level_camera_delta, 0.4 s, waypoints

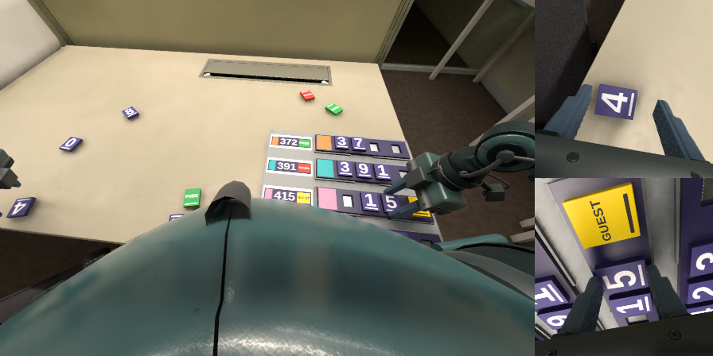R 297 410 192, -26 97 3, -12 0 -99, 48. L -607 393 195, -46 89 -5, -13 -1 99, 68. Base. Head -8 58. Camera 446, 0 85 53, 100 0 0

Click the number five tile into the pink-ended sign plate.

R500500500500500500490 L500500500 B500500500
